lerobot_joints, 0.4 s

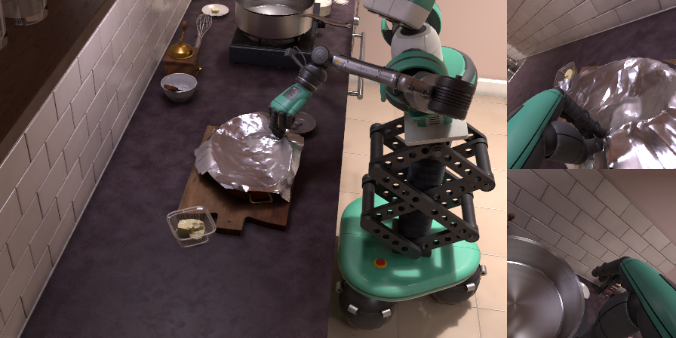R joints 127 56 -51 119 -108 113 -121, 458 -220 285, 35 -6 -94, 92 -16 35, 96, tips 15 -12 123, 21 106 124, 4 106 125, -13 107 122, -28 104 102. L joints 49 122 -17 122 83 -76 71, 444 471 110, 7 7 -100, -68 -73 -9, 0, tips 14 -37 125, 24 -48 125, 6 -48 125, -10 -43 56, -22 -41 51. Torso joints 135. Camera 314 1981 1176, 10 -78 -62, -99 -15 3
{"right_j1.pos": 127.3, "right_j2.pos": 55.8, "right_j3.pos": -50.9, "right_j4.pos": 119.5, "right_j5.pos": -108.2, "right_j6.pos": 112.8, "right_j7.pos": -121.3, "right_grip.pos": 100, "right_thumb_x.pos": 15.0, "right_thumb_y.pos": -12.0, "right_thumb_z.pos": 123.1, "right_index_x.pos": 21.1, "right_index_y.pos": 105.6, "right_index_z.pos": 124.2, "right_middle_x.pos": 4.0, "right_middle_y.pos": 106.3, "right_middle_z.pos": 125.3, "right_ring_x.pos": -12.5, "right_ring_y.pos": 106.7, "right_ring_z.pos": 121.6, "right_little_x.pos": -28.1, "right_little_y.pos": 104.4, "right_little_z.pos": 102.2, "left_j1.pos": 49.1, "left_j2.pos": 121.8, "left_j3.pos": -16.8, "left_j4.pos": 122.1, "left_j5.pos": 83.5, "left_j6.pos": -75.6, "left_j7.pos": 70.6, "left_grip.pos": 0, "left_thumb_x.pos": 14.4, "left_thumb_y.pos": -36.9, "left_thumb_z.pos": 125.2, "left_index_x.pos": 23.9, "left_index_y.pos": -47.6, "left_index_z.pos": 124.9, "left_middle_x.pos": 5.9, "left_middle_y.pos": -47.8, "left_middle_z.pos": 125.3, "left_ring_x.pos": -10.1, "left_ring_y.pos": -43.4, "left_ring_z.pos": 55.6, "left_little_x.pos": -21.7, "left_little_y.pos": -41.4, "left_little_z.pos": 51.0, "t1.pos": 134.9}

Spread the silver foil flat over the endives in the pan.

{"right_j1.pos": 127.3, "right_j2.pos": 55.9, "right_j3.pos": -50.9, "right_j4.pos": 119.5, "right_j5.pos": -108.2, "right_j6.pos": 112.8, "right_j7.pos": -121.3, "right_grip.pos": 100, "right_thumb_x.pos": 14.9, "right_thumb_y.pos": -12.0, "right_thumb_z.pos": 123.1, "right_index_x.pos": 21.1, "right_index_y.pos": 105.6, "right_index_z.pos": 124.2, "right_middle_x.pos": 3.9, "right_middle_y.pos": 106.3, "right_middle_z.pos": 125.3, "right_ring_x.pos": -12.6, "right_ring_y.pos": 106.7, "right_ring_z.pos": 121.6, "right_little_x.pos": -28.1, "right_little_y.pos": 104.3, "right_little_z.pos": 102.2, "left_j1.pos": 47.7, "left_j2.pos": 119.8, "left_j3.pos": -18.0, "left_j4.pos": 120.5, "left_j5.pos": 86.2, "left_j6.pos": -76.3, "left_j7.pos": 69.1, "left_grip.pos": 0, "left_thumb_x.pos": 16.5, "left_thumb_y.pos": -54.2, "left_thumb_z.pos": 119.4, "left_index_x.pos": 21.3, "left_index_y.pos": -40.4, "left_index_z.pos": 122.1, "left_middle_x.pos": 5.3, "left_middle_y.pos": -41.2, "left_middle_z.pos": 121.7, "left_ring_x.pos": -10.4, "left_ring_y.pos": -43.0, "left_ring_z.pos": 55.5, "left_little_x.pos": -21.1, "left_little_y.pos": -40.7, "left_little_z.pos": 51.3, "t1.pos": 135.0}
